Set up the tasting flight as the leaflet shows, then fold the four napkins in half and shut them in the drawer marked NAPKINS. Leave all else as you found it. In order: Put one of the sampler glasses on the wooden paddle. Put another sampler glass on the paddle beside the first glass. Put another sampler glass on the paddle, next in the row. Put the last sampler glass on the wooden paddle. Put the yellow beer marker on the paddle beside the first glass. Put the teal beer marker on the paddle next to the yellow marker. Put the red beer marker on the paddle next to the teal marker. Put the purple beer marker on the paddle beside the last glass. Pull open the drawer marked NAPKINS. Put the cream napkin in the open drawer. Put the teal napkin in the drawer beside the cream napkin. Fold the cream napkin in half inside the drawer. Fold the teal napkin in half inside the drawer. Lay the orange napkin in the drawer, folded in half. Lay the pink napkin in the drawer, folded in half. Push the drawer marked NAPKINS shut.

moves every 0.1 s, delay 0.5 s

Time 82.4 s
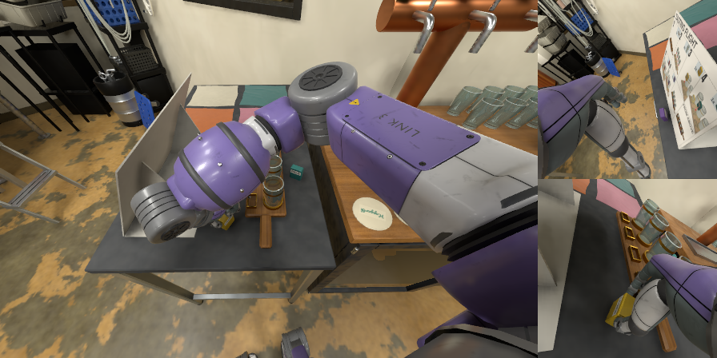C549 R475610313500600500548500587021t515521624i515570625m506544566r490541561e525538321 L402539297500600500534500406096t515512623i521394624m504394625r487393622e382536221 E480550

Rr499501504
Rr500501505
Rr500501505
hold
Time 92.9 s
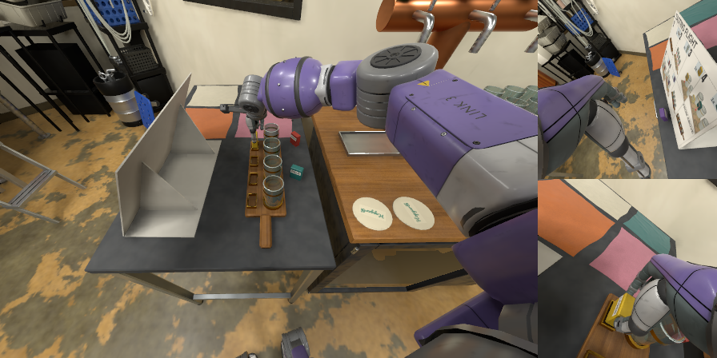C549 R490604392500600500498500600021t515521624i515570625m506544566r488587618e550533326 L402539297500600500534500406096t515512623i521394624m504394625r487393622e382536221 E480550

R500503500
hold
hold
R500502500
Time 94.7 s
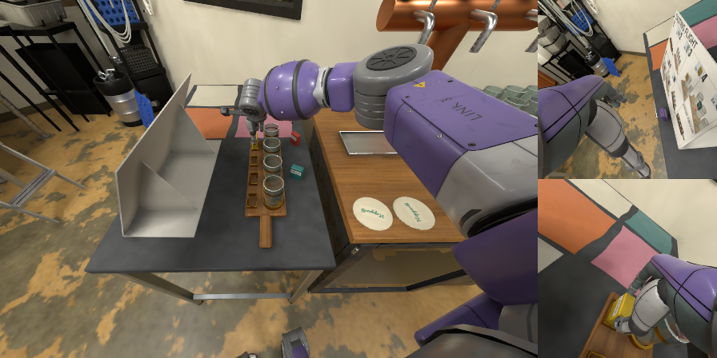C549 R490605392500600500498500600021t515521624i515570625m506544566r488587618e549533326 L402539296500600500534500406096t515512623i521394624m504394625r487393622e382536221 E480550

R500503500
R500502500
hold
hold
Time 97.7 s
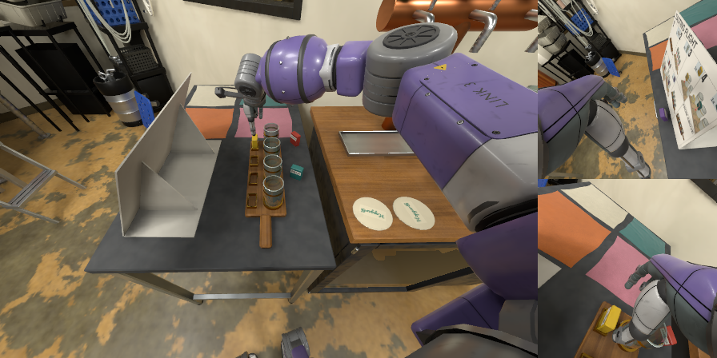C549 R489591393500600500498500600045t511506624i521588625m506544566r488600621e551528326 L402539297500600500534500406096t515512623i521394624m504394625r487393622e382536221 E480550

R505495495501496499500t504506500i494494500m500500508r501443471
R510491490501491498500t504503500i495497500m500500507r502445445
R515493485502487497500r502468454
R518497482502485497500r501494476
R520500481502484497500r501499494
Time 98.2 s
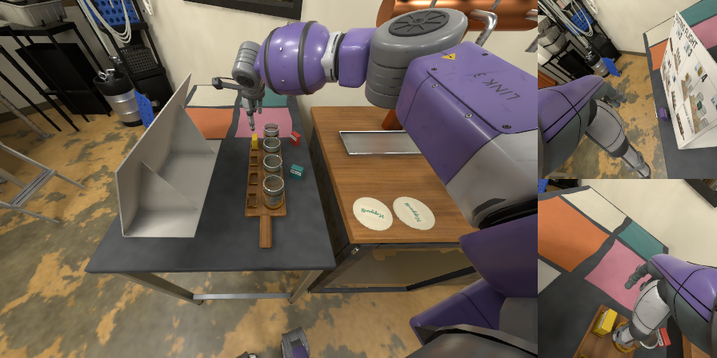C549 R489587392500600500498500600045t511506624i521588625m506544566r488600621e551524325 L402539296500600500534500406096t515512623i521394624m504394625r487393622e382536221 E480550

R520500481502484497500r500501495
R519500481501484496500e531494491
R518499481501484496500
R519500481501484496500
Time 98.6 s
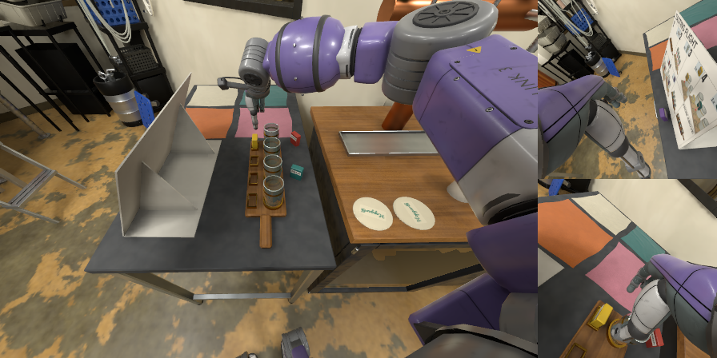C549 R493585388503600503484498599039t515510624i515584625m506544574r490540572e562522324 L402539297500600500534500406096t515512623i521394624m504394625r487393622e382536221 E480550

R520500481502484497500
R520500481502484497500
R520500481502484497500
R519500481501484496500
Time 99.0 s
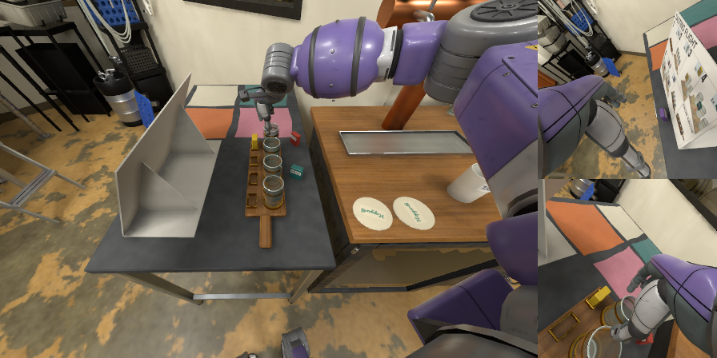C549 R502585380507600507462497592040t515509624i515584625m506544574r490540566e576520321 L402539296500600500534500406096t515512623i521394624m504394625r487393622e382536221 E480550

R519500481501484496500e526499484
R520499481502484497500e525498483
R520500481502484497500
R520500481501484496500
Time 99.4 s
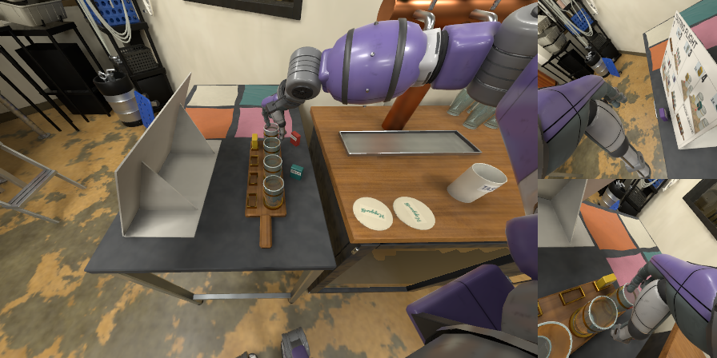C549 R510584372510599512441496581040t515509624i515584625m506544574r490541566e588521315 L402538296500600500534500406096t515512623i521394624m504394625r487393622e382536221 E480550

R519500482501485496500
R517506485501487497500
R512513489501490498500
R506521494
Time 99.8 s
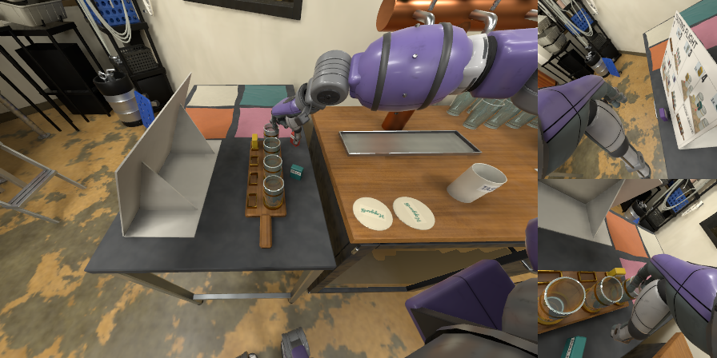C549 R518584364511598518424497564040t515509624i515584625m506544574r490541566e599521308 L402539296500600500534500406096t515512623i521394624m504394625r487393622e383536221 E480550

R502526498
R500529500
R500529500
R500524500
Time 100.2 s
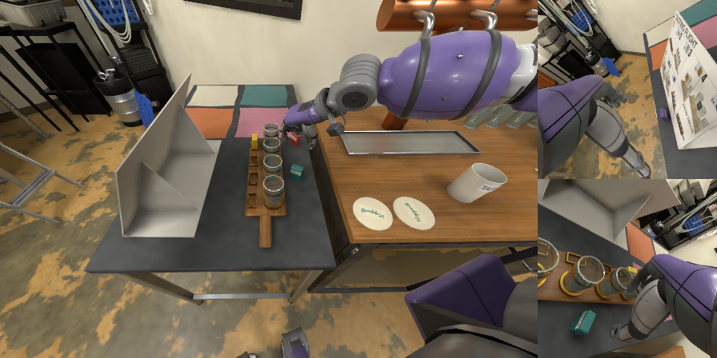C549 R525585358512597522413499549040t515509624i515584625m506544574r490541566e606523303 L402539296500600500534500406096t515512623i521394624m504394625r487393622e382536221 E480550

R500518500e496502504
R500509500500499500500
hold
R500501499500500500500
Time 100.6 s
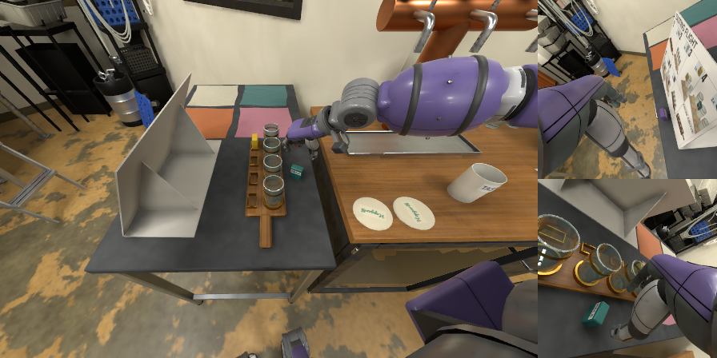C549 R527596357512597523411500545040t515509624i515584625m506544574r490541566e606527303 L402539296500600500534500406096t515512623i521394624m504394625r487393622e383536221 E480550

R500500500
hold
hold
hold
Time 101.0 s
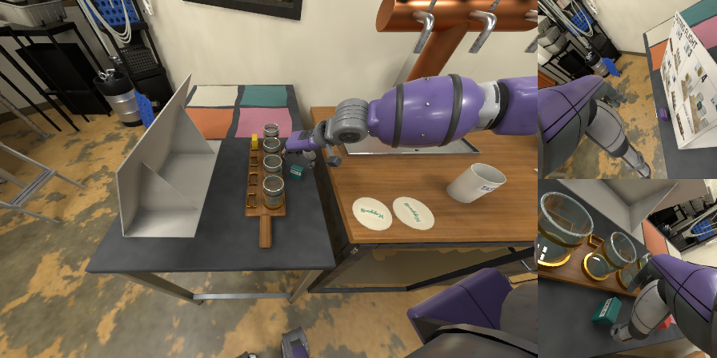C549 R527603357511597523411500545040t515509624i515584625m506544574r490541566e605528304 L402539297500600500534500406096t515512623i521394624m504394625r487393622e382536221 E480550

R500502500
R500505500
R500509500
R500511500
R500512500500501500500
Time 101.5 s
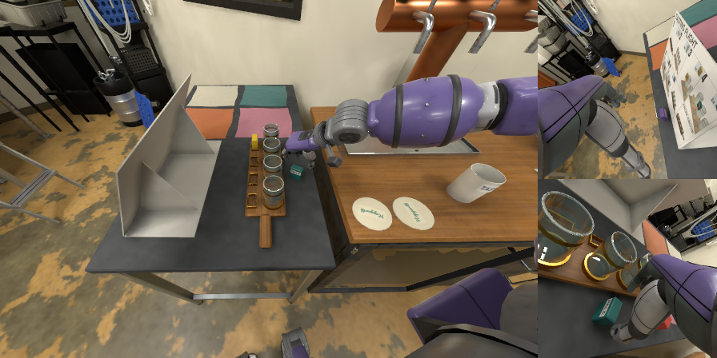C549 R527603357511597523411500545040t515509624i515584625m506544574r490541566e605528304 L402539297500600500534500406096t515512623i521394624m504394625r487393622e382536221 E480550

R500512500
R499510500
R499507500
hold
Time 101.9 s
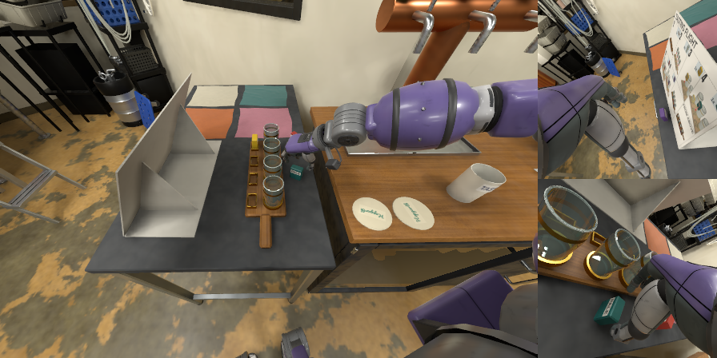C549 R527606357512597523411500545040t515509624i515584625m506544574r490541566e604529305 L402539297500600500534500406096t515512623i521394624m504394625r487393622e382536221 E480550

R500501500
hold
hold
Rt500503500i500497500
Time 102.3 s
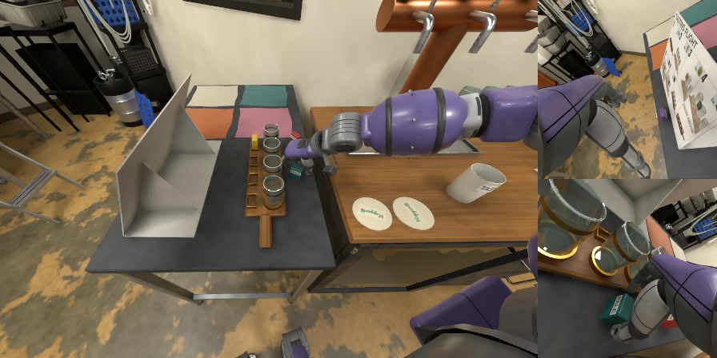C549 R526610357512597523411500546040t515509624i515584625m506544574r490541566e603531306 L402539297500600500534500406096t515512623i521394624m504394625r487393622e382536221 E480550

Rt500505500i500495500
Rt500505500i500495500
Rt500505500i500495500
Ri500495500
Rt500504500i500495500
Ri500495500
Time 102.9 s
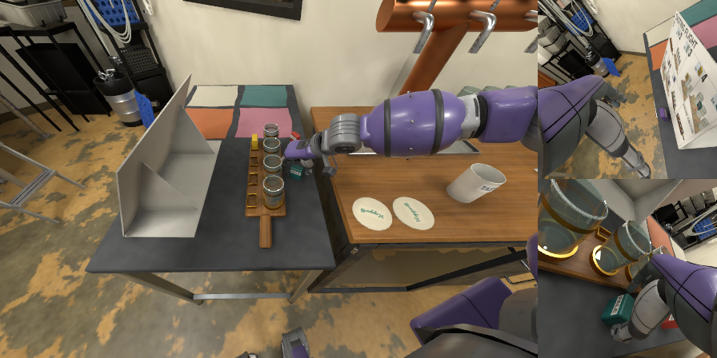C549 R526611357512597523411500546038t515510624i515583625m506544574r490541566e603531306 L402539297500600500534500406096t515512623i521394624m504394625r487393622e382536221 E480550

Rt500504500i500495500
Ri500495500
Rt500504500i500495500
Rt500502500i500497499
